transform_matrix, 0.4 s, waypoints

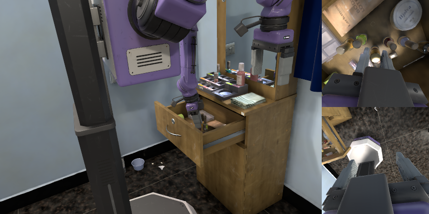R 366 -214 919, 0 0 -100, 0 -100 0, 94. L 355 219 562, 18 -12 -98, -55 -83 0, 29. Base. Camera -116 -764 1159, 26 87 -41, 94 -33 -9
right matrix: 1.000 -0.001 0.000 0.366 -0.001 -1.000 0.001 -0.214 0.000 -0.001 -1.000 0.919; gripper: 0.094
left matrix: 0.814 -0.554 0.175 0.355 -0.542 -0.833 -0.116 0.219 0.210 0.000 -0.978 0.562; gripper: 0.029
base: 0.000 0.000 0.000

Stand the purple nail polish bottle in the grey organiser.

left matrix: 0.817 -0.548 0.176 0.355 -0.536 -0.836 -0.115 0.219 0.210 -0.001 -0.978 0.575; gripper: 0.000
